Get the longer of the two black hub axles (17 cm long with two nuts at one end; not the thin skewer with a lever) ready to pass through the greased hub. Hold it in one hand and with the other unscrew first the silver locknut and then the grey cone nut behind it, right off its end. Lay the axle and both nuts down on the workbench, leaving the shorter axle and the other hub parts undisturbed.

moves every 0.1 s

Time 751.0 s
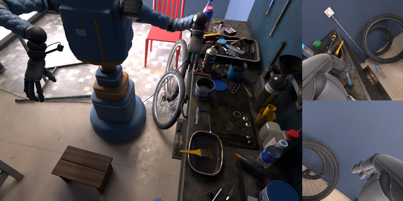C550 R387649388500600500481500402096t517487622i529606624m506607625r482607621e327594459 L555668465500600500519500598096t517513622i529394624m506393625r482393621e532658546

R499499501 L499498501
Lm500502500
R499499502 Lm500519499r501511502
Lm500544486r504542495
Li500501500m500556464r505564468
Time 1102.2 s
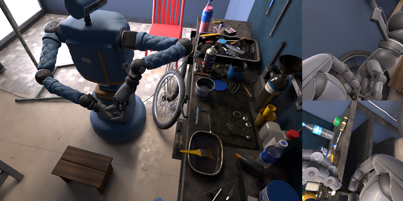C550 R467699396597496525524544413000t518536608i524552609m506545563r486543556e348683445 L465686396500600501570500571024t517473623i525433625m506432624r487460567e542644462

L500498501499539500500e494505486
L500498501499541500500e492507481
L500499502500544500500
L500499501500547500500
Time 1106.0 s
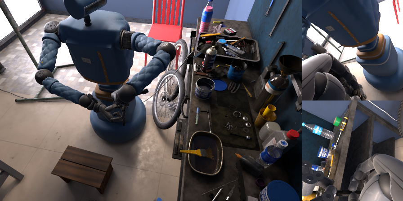C550 R467699396597496525524544413000t517536608i524552609m506545563r486543556e348682445 L466686396500600499556499417006t515465622i525439625m506445621r487460562e520634438

L499498502500446500500t504489497i499510497m500500501
L498498503500446500500t504491498i499509498m500499501r500500497
L499498503500448501500t504493499i499508498m500498501r500499498
L499499502499453501500t504495499i499507498m500497500r500499498
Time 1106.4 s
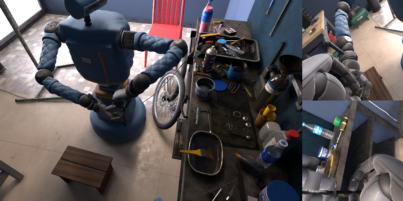C550 R467699396597496525524544413000t517536608i524552609m506545563r486543556e348683445 L466686396500600500600500495008t516466623i525440625m506444622r487460558e535638452

L499499502499457500500t504497499i500505498m500496501r500499499
L498499502500459500500t503498499r500499500e512501520
L498499502500462500500t502498499i500503499m500497501r500499502
L498499502500464500500t501495499i500503499m500499501r500500502e505505507
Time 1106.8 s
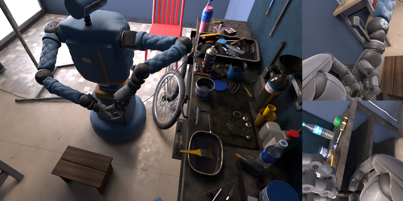C550 R467699396597496525524544413000t516536608i524552609m506545563r486543556e348683445 L465686396500600499587500548012t517469623i525441625m506440623r487458558e542640462

L499499502500464500500t502491498i500505499m500501500r500500501e502508501
L499499502501463500500t502488497i499506498m500503499r500500499
L499499501500462500500r500499498e494497490
L499499501500460499500t501492498i499506498
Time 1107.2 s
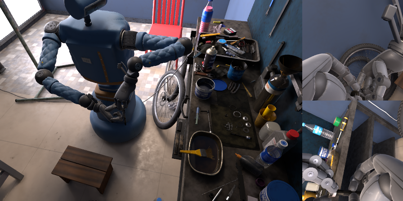C550 R467699396597496524524544413000t517536608i524552609m506545563r486543556e348683445 L465686396500600500549500587009t518466623i525441625m506441623r487458559e542642462

L499499501500457499500t501494498r500499498
L498499500500454500500
L498499500500451500500t501495499i500505499m500501500
L499499500501448500500
